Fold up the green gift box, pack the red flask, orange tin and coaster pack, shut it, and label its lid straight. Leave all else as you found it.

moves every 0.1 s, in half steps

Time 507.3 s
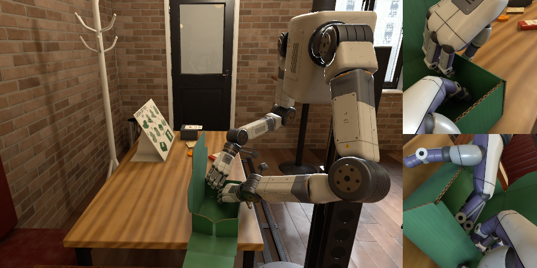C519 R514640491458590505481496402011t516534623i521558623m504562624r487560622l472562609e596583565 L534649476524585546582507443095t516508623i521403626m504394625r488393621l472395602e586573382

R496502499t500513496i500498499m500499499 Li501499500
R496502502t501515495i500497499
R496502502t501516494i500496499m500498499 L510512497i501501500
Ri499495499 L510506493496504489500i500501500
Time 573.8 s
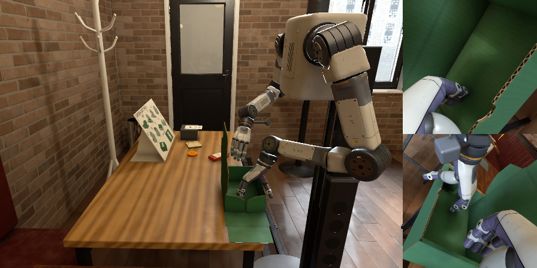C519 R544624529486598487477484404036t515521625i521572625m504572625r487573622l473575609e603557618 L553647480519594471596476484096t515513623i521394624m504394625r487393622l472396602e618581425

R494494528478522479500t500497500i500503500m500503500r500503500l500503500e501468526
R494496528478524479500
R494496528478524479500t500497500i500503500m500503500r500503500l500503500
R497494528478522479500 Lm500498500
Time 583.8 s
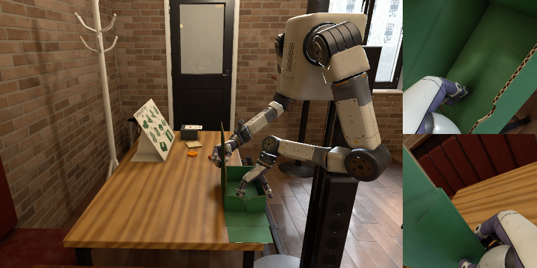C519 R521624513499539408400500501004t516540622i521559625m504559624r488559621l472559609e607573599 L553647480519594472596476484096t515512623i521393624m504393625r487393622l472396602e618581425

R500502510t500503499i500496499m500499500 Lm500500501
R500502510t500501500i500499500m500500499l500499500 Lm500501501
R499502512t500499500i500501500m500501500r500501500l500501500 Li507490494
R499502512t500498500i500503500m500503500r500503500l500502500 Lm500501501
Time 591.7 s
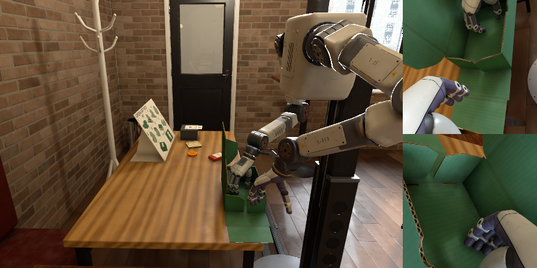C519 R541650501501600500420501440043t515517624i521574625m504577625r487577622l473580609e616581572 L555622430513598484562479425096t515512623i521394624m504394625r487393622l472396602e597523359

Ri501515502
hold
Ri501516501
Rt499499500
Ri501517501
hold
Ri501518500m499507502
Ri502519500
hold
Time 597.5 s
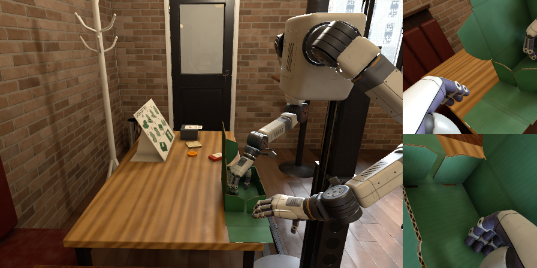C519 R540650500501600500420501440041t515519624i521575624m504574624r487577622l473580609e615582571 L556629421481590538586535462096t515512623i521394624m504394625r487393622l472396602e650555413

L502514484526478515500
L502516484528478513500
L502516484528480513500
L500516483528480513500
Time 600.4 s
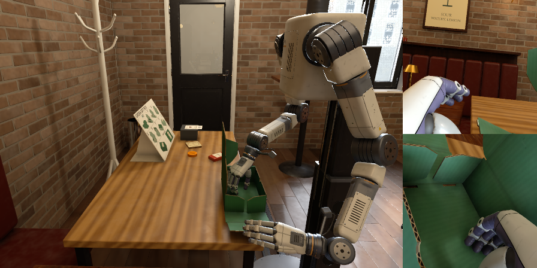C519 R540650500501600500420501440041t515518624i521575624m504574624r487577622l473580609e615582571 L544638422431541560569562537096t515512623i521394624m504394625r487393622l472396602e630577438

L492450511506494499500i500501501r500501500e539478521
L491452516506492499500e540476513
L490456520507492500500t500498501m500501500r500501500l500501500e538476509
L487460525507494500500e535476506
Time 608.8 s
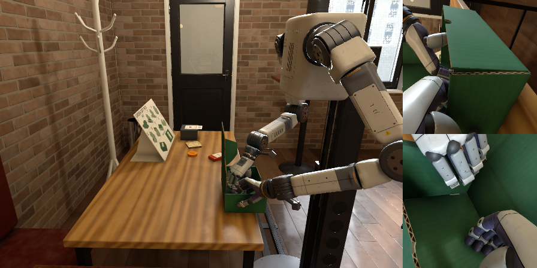C519 R541650500501600500420501440041t515519624i521576624m504574624r487577622l473580609e615582571 L534643465430571509498511401016t514465623i521433625m504435625r487438622l473436609e620567395

L492498497t504475490i499518495m501509497l500502500
Lt504474489i499519494
hold
hold
L491496498
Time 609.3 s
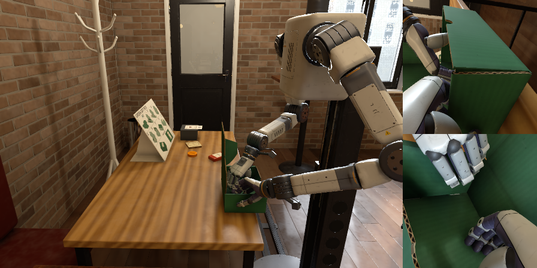C519 R541650500501600500420501440041t515519624i521576624m504574624r487577622l473580609e615582572 L534643465431572509498510401015t514465623i521434625m504435625r487438622l473438609e620567395

L491492498
hold
hold
hold
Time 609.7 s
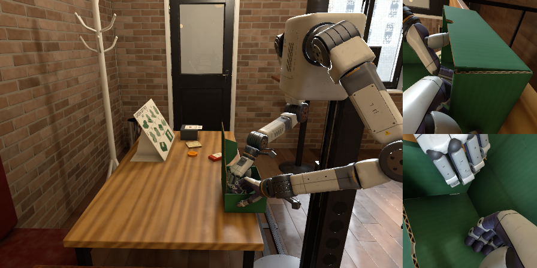C519 R540650500501600500420501440041t515519624i521576624m504574624r487577622l473580609e615582572 L534643465431572508498510401015t515465623i521434625m505436625r487439621l473438609e620566394

L494488498
L494484498
Lt501473487i499519493m500510496r501503499l500501500
hold
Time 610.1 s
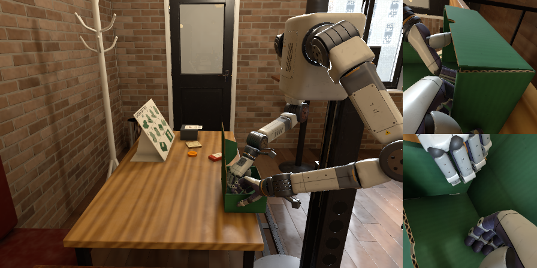C519 R540650500501600500420501440041t515518624i521575624m504574624r487577622l473580609e615582572 L534642465431572508498510400014t517465623i521435625m505436625r488439621l473439609e620566394

Lt499473487m500510496
hold
hold
L494492501t498473488i499519494l500501500
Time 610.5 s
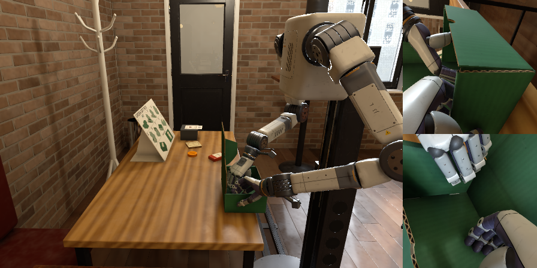C519 R540650500501600500420501440041t515518624i521575624m504574624r487577622l473580609e615582572 L534642465431572508498510400014t517464623i521435625m505437625r488439621l473439609e620566394

L496494502
L495494504t497475489i499517495m500509497r500502500
L496496505t497481493i500512497m500506498r500501500
L496498505t499493498i500504499m500502499
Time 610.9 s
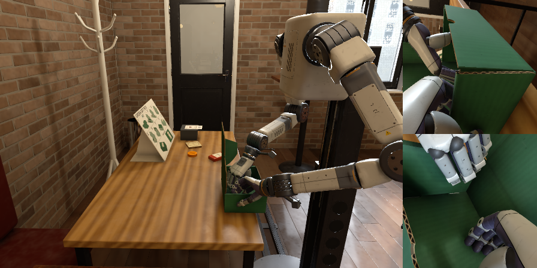C519 R540650500501600500420501440041t515519624i521575624m504574624r487577622l473580609e615582572 L534642465431571508499510401014t516466624i521436626m504438625r488439621l473440609e620566394

L495500506t500500499i500499500m500499500r500499500l500499500
L495502506t500501500i499497500m500497500r500497500l500497500
L497504508t500498499i500499500m500499500r500499500l500499500
L498506506t499499499i500498499m500497500r500497500l500497500
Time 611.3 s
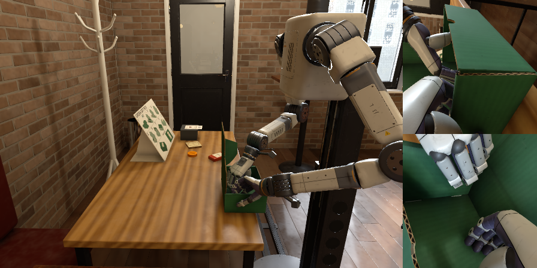C519 R540650500501600500420501440041t515519624i521575624m504574624r487577622l473580609e615582572 L534642466430571508499510401020t517470624i521433626m504436625r488438621l472438609e620567395

L498508506500500497500t500501499i500497499m500496500r500496500l500496500
L498512506501502488500i500496500e492506504
L499514504501502478500t500503499i500496500r500496500l500492500
L500516503500502473500t500502500r500497500
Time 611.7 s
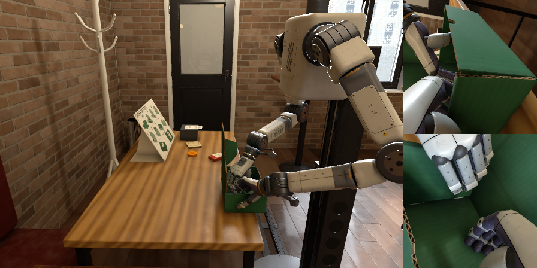C519 R540650500501600500420501440041t515518624i521575624m504574624r487577622l473580609e615582572 L534644467438578509499511401030t516474624i521428625m504432625r488433621l472431609e619568396

L500518503499502472500t499503500i500498500m500499500r500497500l500495500
L499518502499502472500r500501500l500502500
L498516499499502474500t500493499i500503500m500501500
L497510498499502484500t501482496i500510498m500505499r500503500
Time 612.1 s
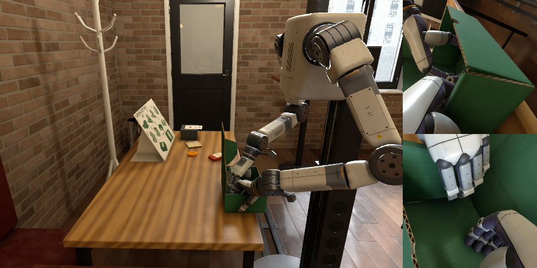C519 R540650500501600500420501440041t515519624i521575624m504574624r487577622l473580609e615582571 L535648467453588509499510401030t515474623i521428625m504431625r488433621l472431609e617571400

L497504498500502493500t503472492i500515497m500508498
L498502499t504471490i499514496m500509497
L500500500i499514496m500509497r500502500l500502500
L500500500t504473490i499515496m500510497r500503500
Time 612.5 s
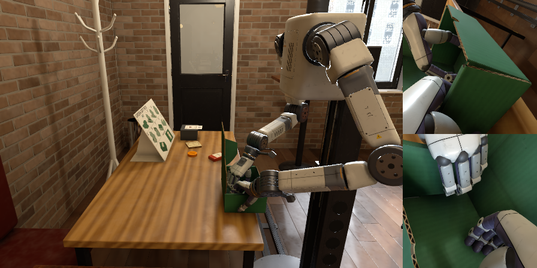C519 R540650500501600500420501440041t515518624i521575624m504574624r487577622l473580609e615582572 L535648466455589510499510401019t515468623i520433624m504434624r488434622l472433609e616571399

L500498500m500510497r500505499l500503500
L500498500t504474489i500514496m501510497l500503500
L498498499t504474489i500514496m501510497r500505499l500503500
hold
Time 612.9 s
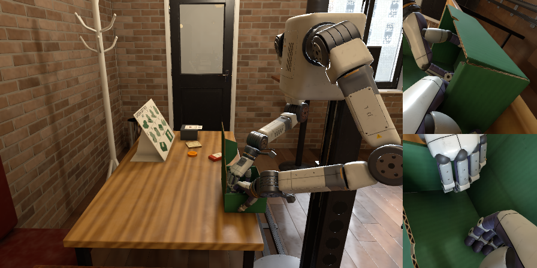C519 R540650500501600500420501440041t515518624i521575624m504574624r487577622l473580609e615582572 L535648465455589510499510401012t515464622i521438624m504438624r488438621l472436609e615571398

L500496500
L500496500t504474489m500508498r500504499l500502500
L500494500m500508497
Li500510497m500508497r501504499l500502500
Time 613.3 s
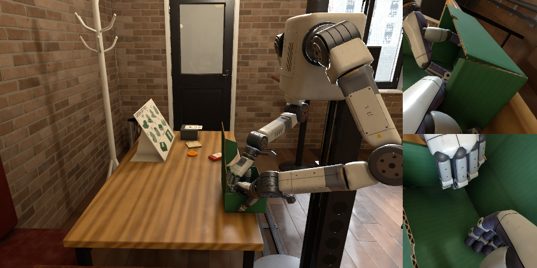C519 R540650500501600500420501440041t515518624i521575624m504574624r487577622l473580609e615582572 L535648464455589509499510401004t515461622i521442623m504441624r487440621l472438609e615570398

Lt503477489m500508497r501505499l501503499
hold
Lt503476489i499509497m500508497
Lt503475489m500508497r500505498l500501500
Li499509497
Lt503474488m501509497
Ll500502500
L499496504500498503500
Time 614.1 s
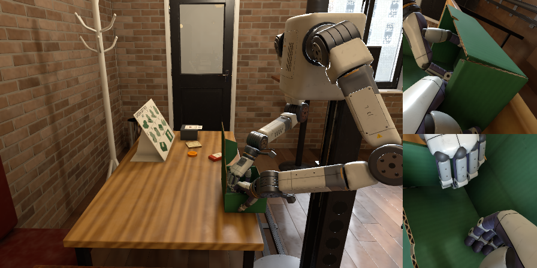C519 R540650500501600500420501440041t515518624i521575624m504574624r487577622l473580609e615582572 L535648464455589509499510400004t515461623i521443624m504442625r488441621l472439609e615570398

L500496503500498510500
L500496503503498517500
L500494503502498521500l501503499
L499496504502498521500e517492497
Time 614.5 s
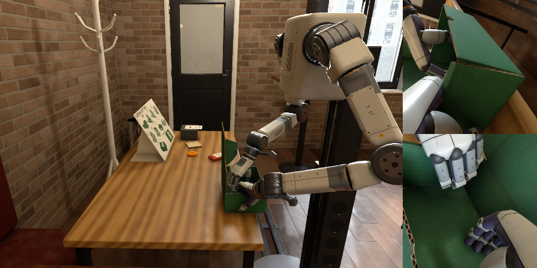C519 R540650500501600500420501440041t515518624i521575624m504574624r487577622l473580609e615582572 L535648464447584509499510400004t516461623i521443624m505442625r488441621l472439610e617569397

L499502504501498516500
L499508502501498508500i500508497
L499516502
L499522502
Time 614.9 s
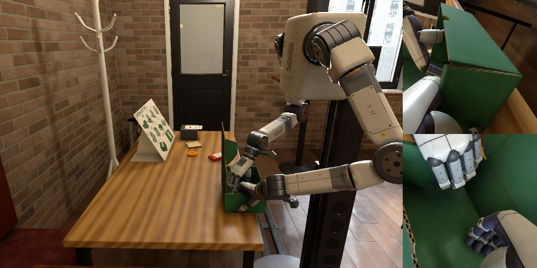C519 R541650500501600500420501440041t515519624i521576624m504574624r487577622l473580609e615582571 L535648465443582508500510400004t515462623i521443623m505442625r488441621l472440609e618569397

L499530502t503473487i499511496m500507496r500503499
L499534502
L499534502
L499534502
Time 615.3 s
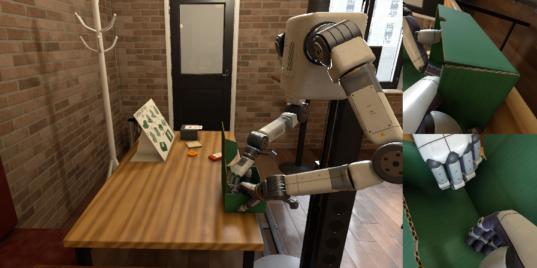C519 R541650500501600500420500440041t515520624i521576625m504575624r487577622l473580609e615581571 L535649465442581508498509400004t515462623i521444623m505443624r487441621l472440609e617569397

hold
hold
L497524500504496508500t503475489i499508497m500506498l500501500
L496516499503496512500t502482493i500505498m500504498r500502500
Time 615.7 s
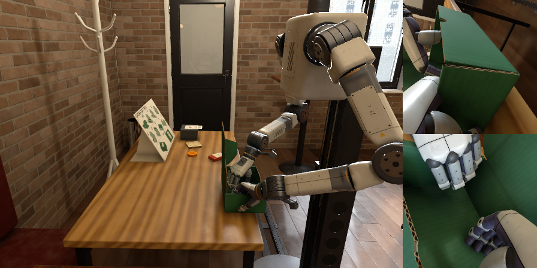C519 R541650500501600500420500440041t515519624i521576625m504575624r487577622l473580609e615582571 L535648465441580509497509400004t516463623i521444624m505443624r487442621l473441609e617569396

L494508501504494515500t500494498i500502499m500501499r500501500l500501500
L494500501504494515500t498501500i500499500m500499500r500499500l500499500
L496492502505494516500t496502500i500498500m500497500r500497500l500497500
L498486503506494512500t497500500i500499500m500499500r500499500l500498500
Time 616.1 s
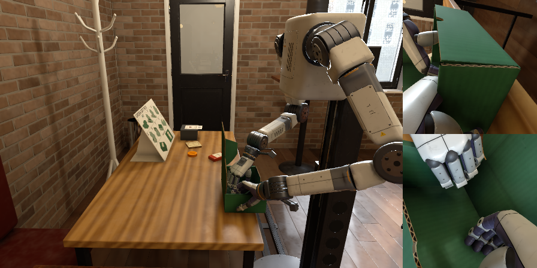C519 R541650500501600499420501440041t515519624i521576624m504574624r487577622l473580609e615582572 L534647465433574507496507400008t516464623i521442624m505441625r487440621l473440609e618568395

L502480504503496502500t499502500i500498500m500498500r500497500l500497500
L506472509502498494500
L506466509494502495500m500499499
L506470505492502491500t500502500r500499500l500497500
